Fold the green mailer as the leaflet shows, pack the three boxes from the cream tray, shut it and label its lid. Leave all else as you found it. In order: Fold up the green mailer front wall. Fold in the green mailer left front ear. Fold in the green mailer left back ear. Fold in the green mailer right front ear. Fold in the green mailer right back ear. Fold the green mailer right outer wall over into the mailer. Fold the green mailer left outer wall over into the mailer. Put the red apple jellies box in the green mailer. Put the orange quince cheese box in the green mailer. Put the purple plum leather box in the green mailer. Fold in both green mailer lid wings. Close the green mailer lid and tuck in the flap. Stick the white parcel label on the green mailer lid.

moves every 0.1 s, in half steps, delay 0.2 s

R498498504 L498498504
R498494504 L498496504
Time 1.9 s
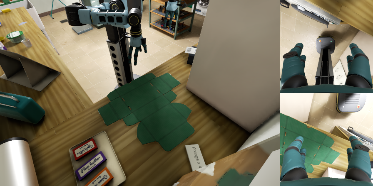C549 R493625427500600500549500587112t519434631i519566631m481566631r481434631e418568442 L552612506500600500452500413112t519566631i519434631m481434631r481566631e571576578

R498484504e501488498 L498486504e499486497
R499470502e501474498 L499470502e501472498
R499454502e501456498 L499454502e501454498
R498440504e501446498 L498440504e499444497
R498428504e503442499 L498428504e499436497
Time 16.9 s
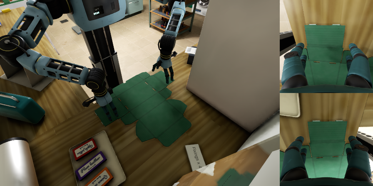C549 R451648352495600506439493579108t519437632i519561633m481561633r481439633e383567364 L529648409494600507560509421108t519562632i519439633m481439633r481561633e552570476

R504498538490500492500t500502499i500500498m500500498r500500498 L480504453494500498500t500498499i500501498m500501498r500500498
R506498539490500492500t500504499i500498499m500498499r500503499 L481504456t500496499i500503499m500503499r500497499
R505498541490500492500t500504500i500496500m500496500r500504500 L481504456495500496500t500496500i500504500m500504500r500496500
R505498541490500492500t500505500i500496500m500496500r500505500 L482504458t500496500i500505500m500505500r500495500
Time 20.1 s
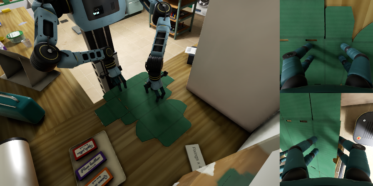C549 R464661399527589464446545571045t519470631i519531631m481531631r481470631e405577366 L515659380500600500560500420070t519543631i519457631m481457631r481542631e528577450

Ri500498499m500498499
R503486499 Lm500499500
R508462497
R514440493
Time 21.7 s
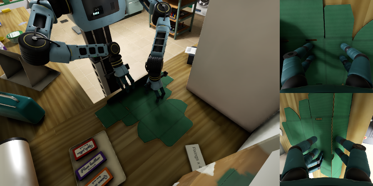C549 R478645381527590465445545571044t519470631i519530631m481532631r481470631e406565362 L515659379500600501561501421070t519543631i519457632m481458632r481545631e528577450

R516534481 Lt500499500m500494500
R510522487i500503501
R505510493i500505501m500498502 Lm500494500
R497496503i500507502m500500503
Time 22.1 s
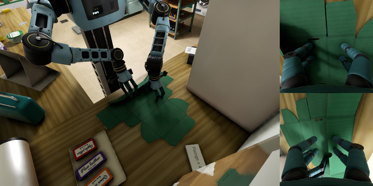C549 R482649377527590465445544571038t519470631i519524630m481527629r481470631e407567363 L514659380500600500561501420070t519544631i519457632m481459631r481543631e528577450

R486480518i500509502 Li500498499
R474466533i500506501m500502503
R464464546i500502500m500503502e489486495
R460474551506500502500t500501500i500499500m500502501r500501500e484488496 Lt500503501i500501500r500503501
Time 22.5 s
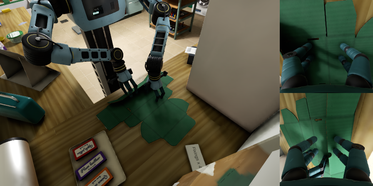C549 R481649378527590466445544571043t519470631i519529631m481526630r481470631e407567362 L514659380500600500560500420070t519541631i519455631m481456631r481541631e528577450

R461492549520498508500 Lt500504501m500498500r500504501
R465510544534494512500t500502500i500497500m500494499r500503500
R467524538544494514500t500506499i500491498m500488497r500508499 Lt499505500i500501500m500498500r500504500
R475524531540494512500t500501500i500499500m500501499r500501500 Lm500499500
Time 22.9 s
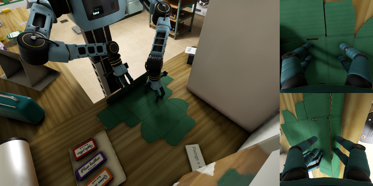C549 R476644384527590466445544571044t519470631i519530631m481528632r481470631e404565362 L515659380500600500561500420069t519540631i519456631m481455631r481541631e528577450

R485516520 Lr500504500
R494508510 Lt500503500
Ri500501500
Rm500501500 Lm500501500r500505500
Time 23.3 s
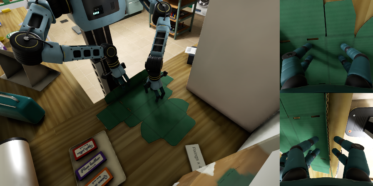C549 R471648390522597487440524577036t519473631i519526631m481523631r481474630e399565361 L514659380500600500561500420071t518543631i519456631m481455631r481542631e528577450

hold
Lt501501500i500501501
Lr500505500
L501510503m500501500
Lt501500500
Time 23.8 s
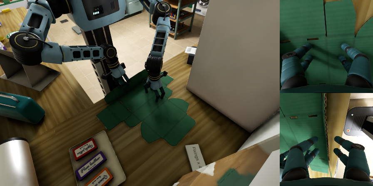C549 R471648391521597490440521577039t519472631i519528631m481528631r481472631e399565361 L514659380500600500560500420072t518545631i519457631m481456631r481543631e528577450

Lt500497500i500505500m500505500r500496500
Lt500493500i500511500m500511500r500489500
Lt500489500i500517499m500517499r500483499
Li500514500m500513500r500487500
R500500500 Lt500495500i500507500m500505500r500494500
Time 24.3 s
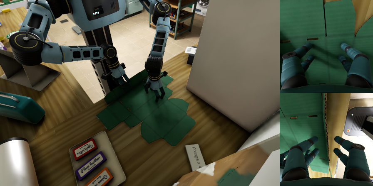C549 R471648391521597490440521577039t519472631i519528631m481528631r481472631e399565361 L514659379500600500560500420068t519542631i519458631m481460631r481541631e528577450

Lt500499500i500500501m500498500r500501500
Lt500501500i500498500m500495500r500503500
Lt500502500i500497500m500494500r500505500
Lt500503500i500496500m500494500
R502500501 Li500495501m500495501r500506501
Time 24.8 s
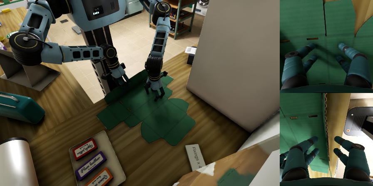C549 R470648391521597490440521577039t519472631i519528631m481528631r481472631e398565361 L514659379500600500560500420057t519538631i519465631m481467630r481534631e528577450

Li500494501m500495501
R500502500t500501500 Lt500503501m500495501r500506501
R498504499501498498500t500507498i500491498m500491498r500509498 Lt500503500
R494506498502496496500t500505500i500496500m500496500r500504500 Li500494500
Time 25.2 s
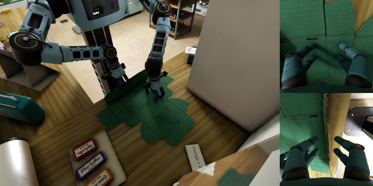C549 R471648391521597490440521577039t519472631i519528631m481528631r481472631e398565361 L514659379500600500560500420059t519540631i519465631m481463631r481535631e528577450

R493508495502494496500i500497500m500496500r500504500
R491508494502492494500t500506499i500490498m500490498r500509498
R491508494502492494500t500503500i500497501m500497501r500503501 Lt500501500i500494500m500494500r500508500
R491508494500492494500t500507498i500491498m500491498r500509498 Li500495500m500492500r500509500
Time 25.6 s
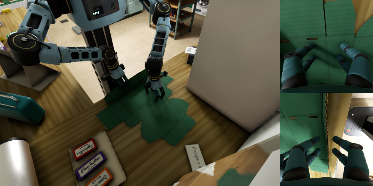C549 R470649390523597491439521576030t519477631i519523630m481523630r481477630e397565361 L514659379500600500560500420065t519542631i519461631m481463631r481536631e528577450

R493508495500492494500t500516494i500479491m500479491r500521491 Li500495500m500491500r500511500
R495508496t500503501i500497501m500497501r500502501 Lm500490500r500510500
R495506496502494496500t500498501i500501501m500501501r500499501 Lt500501500i500496500m500491500r500508500
R496504498502494496500t500503499i500492497m500491497r500508497 L500504506
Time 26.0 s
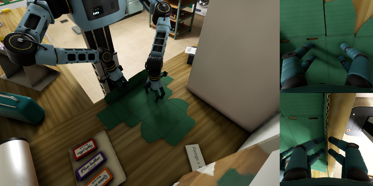C549 R469651390526596493436523573010t519486628i519512628m481512628r481488628e393565362 L514659379500600500560500420068t519542631i519458631m481461631r481540631e528577450

R498502499t500520490i500472483m500471483r500529484 L501478509t499502501i500497501m500493500
Rt500523488i500468478m500468478r500532479 L500446515500498500500t500499501i500502501m500500501r500497501
Rt500519489i500471479m500470478r500531478 L499420539500496500500t500497500i500504500m500505500r500495500
Rt500520488i500469476m500468475r500533475 L496412568500492500500t500496500m500505500r500495500e577454550
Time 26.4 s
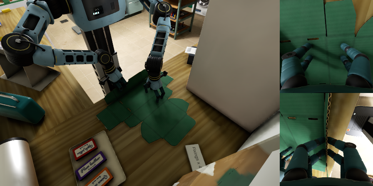C549 R468652389528596495434523572000t519492627i519505627m481506627r481493627e391565362 L514658380500600500561500420073t518543631i519455631m481453631r481548631e529577450

L493418597500492500500t500496500i500504500m500505500r500496500
L492426615502490501500t500495500i500505500m500505500r500495500
R500502504 L488438627502490501500i500505500m500505500r500495500
R501506503 L482450629502490501500t500497500i500505500m500505500r500495500
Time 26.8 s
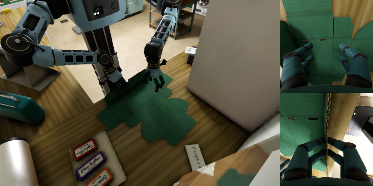C549 R468651389529596495434524571000t519492627i519505627m481506627r481493627e390565362 L514645390501600499564499423064t519539631i519459631m481459631r481543631e540570457

R499508502 L471472631500494500500m500504500r500495500
R499508502 L456494631499496497500t500496500i500505500m500506500r500495500
L445514631497498497500t500488498i500517497m500517497r500483497
L439522629497500497500t500497500i500504500m500504500r500496500
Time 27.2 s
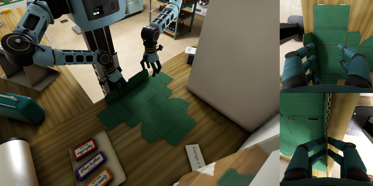C549 R468652389529596495434524571000t519492627i519505627m481506627r481493627e391565362 L511637410501600498567498426055t519535631i519464631m481464631r481537631e551566471

L441528623495500496500t500502500i500498500m500498500r500501500e511514548
L444532611496500494500e507520537
L461542581491500490500t500503500
L478554549488500487500
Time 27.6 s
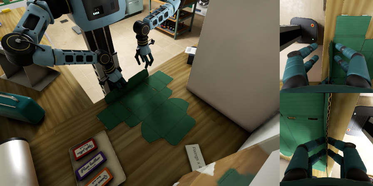C549 R468652389529596495434524571000t519492627i519505627m481506627r481493627e390565362 L503640428504600496567494426043t519530631i519471631m481471631r481530631e555568482

L498568516483500484500
L509576495481500484500
L513560490486500488500
hold
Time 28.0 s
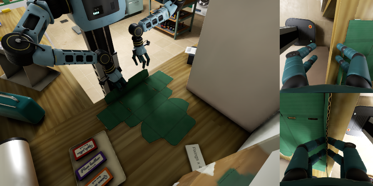C549 R468652389529596495434524571000t519492627i519505627m481506627r481493627e391565362 L498650438511599488567483427050t519533631i519467631m481467631r481533631e554573484

hold
hold
hold
L500500500
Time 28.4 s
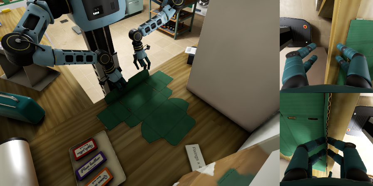C549 R468652389529596494434524571000t519492627i519505627m481506627r481493627e391565362 L500656436516597483566477428050t519533631i519467631m481467631r481533631e552577484

hold
L501502498
hold
Lr500500501
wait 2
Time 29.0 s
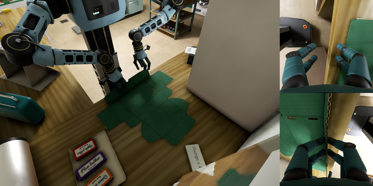C549 R468652389529596494434524571000t519492627i519505627m481506627r481493627e391565362 L500656436516597483566477428050t519533631i519467631m481467631r481533631e552577484

L515492484
L528484468t500499500i500501500m500501500r500499499
L537478452t500496500i500507500m500507500r500493499e509472489
L535478445t500491499i500513498m500513498r500487497
L524478441t500486497i500521495m500521495r500480495
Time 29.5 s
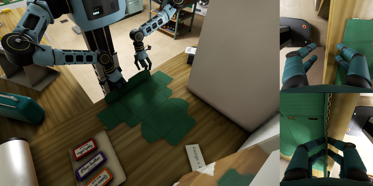C549 R468652389529596494434524571000t519492627i519505627m481505627r481493627e391565362 L502655433516597483566477428049t519533631i519467631m481467631r481531631e552576484

L513480436t500501501i500497501m500497501r500505501
L496482436t500506501i500491502r500513503
L481486436t500506501i500490502m500490502
L465492443498500499500m500496501r500511502
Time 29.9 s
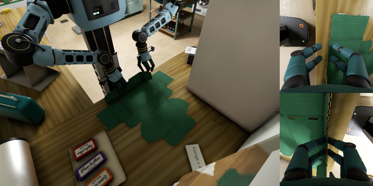C549 R468652389529596494434524572000t519493627i519505627m481505627r481493627e391565362 L506651423516597483566477428031t519525630i519478630m481478630r481520629e553573480

L458496450i500501500m500501500r500502500
L459500464t500493499i500512498m500511498r500487497
L465500475t500485496i500524492m500524492r500472491
L472502484t500476492i500536484m500536484r500461483
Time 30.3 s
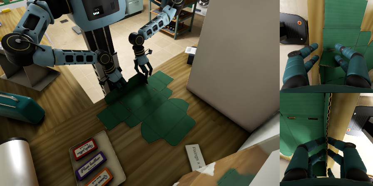C549 R468652389529596494434524572000t519493627i519505627m481505627r481493627e391565362 L501650414516597483566477428040t519528631i519472631m481472631r481531632e549574472

L477502488t500478491i500532482m500536481r500464481
Rt500519490r500533474 L480500492t500491497i500513494m500523489r500483492
L479498494t500510505i500484509m500491504r500513507
Ri500469475r500534473 L477498493t500508505i500487508m500496503r500508506
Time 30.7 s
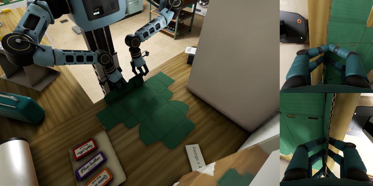C549 R468652388529596494435524572000t519493627i519505627m481505627r481492627e391565362 L497651412516597483566477428000t519510625i519499622m481489627r481505624e545576467

L481502494i500490506m500497502
L487504499t500492497i500510496m500513495r500488495
L490502503t500480491i500527485m500529485r500471484
Lt500476487i500532477m500533478r500466476
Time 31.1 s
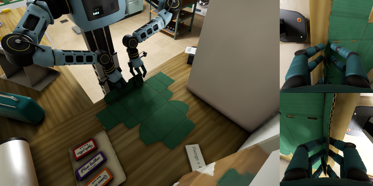C549 R468652389529596494435524572000t519493627i519505627m481505627r481493627e391565362 L494651410516597483566476428013t519518630i519488629m481485630r481514630e543577465

Lt500485492i500527481m500527482r500469479
L497498501500502500500t500492496i500519488m500519489r500476486
L499494502t500503502i500501499m500502499r500493497e502490496
L506488502t500511505i500488504m500490504r500506502
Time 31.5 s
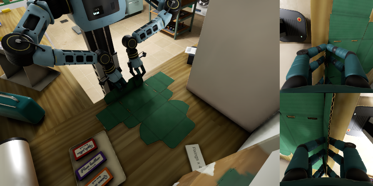C549 R468652389529596494435524572000t519493627i519505627m481505627r481493627e390565362 L493651410516597482566476429000t519507626i519494627m481493627r481511629e543577465

L511482505t500515505i500484504m500485504r500511503
L516476509t500513503i500483503m500485503r500512502
L516472513i500490501m500490501r500511501
L515464517t500504500i500495500r500510500
